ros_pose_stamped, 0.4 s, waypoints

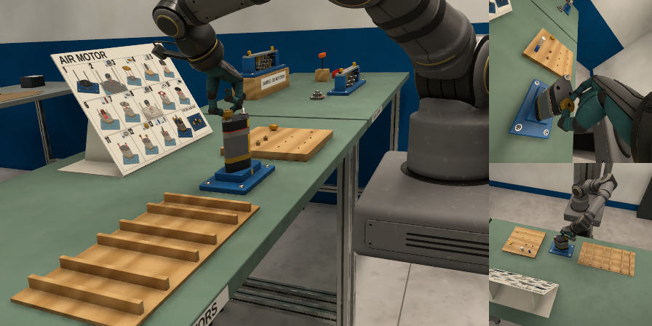R 451 9 137, 1 0 -100, -36 -93 0, 11, tips 14 22 91, 15 54 92, 6 38 53. Base. Camera 50 783 306, 41 -86 -29, -91 -42 -5
pose: {position: {x: 0.4506, y: 0.0086, z: 0.1370}, orientation: {x: 0.983, y: -0.185, z: 0.004, w: 0.001}}
gripper: {position: 0.0113}
thumb: {thumb_x: 0.0141, thumb_y: 0.0222, thumb_z: 0.0908}
index: {index_x: 0.0145, index_y: 0.0543, index_z: 0.0917}
middle: {middle_x: 0.0056, middle_y: 0.0380, middle_z: 0.0528}
base: {forward: 0.0000, left: 0.0000, turn_left: 0.000}

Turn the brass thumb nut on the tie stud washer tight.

pose: {position: {x: 0.4512, y: 0.0094, z: 0.1347}, orientation: {x: 0.873, y: -0.489, z: 0.002, w: -0.001}}
gripper: {position: 0.0000}
thumb: {thumb_x: 0.0150, thumb_y: 0.0310, thumb_z: 0.0871}
index: {index_x: 0.0157, index_y: 0.0448, index_z: 0.0872}
middle: {middle_x: 0.0056, middle_y: 0.0380, middle_z: 0.0527}
